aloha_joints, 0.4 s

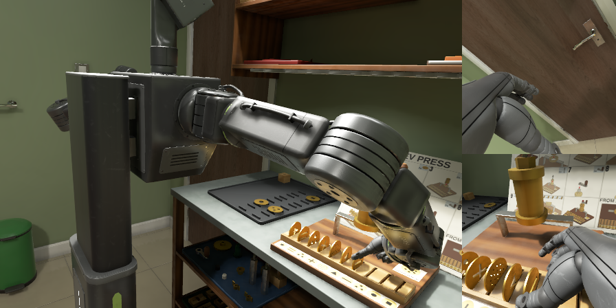R joints 84 97 -121 99 164 -34 -47, 380 -394 921, -4 70 -71, 100 6 0, 40, tips 12 4 105, 12 76 105, 5 37 63, -8 33 56, -18 33 50. L joints 116 130 -86 117 76 -63 10, 293 608 1158, 31 14 -94, -85 -40 -34, 81, tips 13 10 103, 18 -89 104, 3 -90 105, -11 -90 102, -24 -88 86. Torso joints 767. Base. Camera -286 -712 1304, 60 76 -24, 80 -60 6
[2.030, 2.276, -1.500, 2.050, 1.324, -1.100, 0.175, 1.00, 0.013, 0.010, 0.103, 0.018, -0.089, 0.104, 0.003, -0.090, 0.105, -0.011, -0.090, 0.102, -0.024, -0.088, 0.086, 1.474, 1.692, -2.116, 1.728, 2.866, -0.597, -0.820, 0.50, 0.012, 0.004, 0.105, 0.012, 0.076, 0.105, 0.005, 0.037, 0.063, -0.008, 0.033, 0.056, -0.018, 0.033, 0.050, 0.767, 0.000, 0.000, 0.000]

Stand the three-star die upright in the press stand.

[2.030, 2.275, -1.500, 2.050, 1.324, -1.100, 0.175, 1.00, 0.013, 0.010, 0.103, 0.018, -0.089, 0.104, 0.003, -0.090, 0.105, -0.011, -0.090, 0.102, -0.024, -0.088, 0.086, 1.464, 1.723, -2.056, 1.755, 2.789, -0.613, -0.733, 0.52, 0.013, 0.003, 0.105, 0.013, 0.076, 0.104, 0.005, 0.037, 0.063, -0.008, 0.033, 0.056, -0.017, 0.033, 0.051, 0.767, 0.000, 0.000, 0.000]
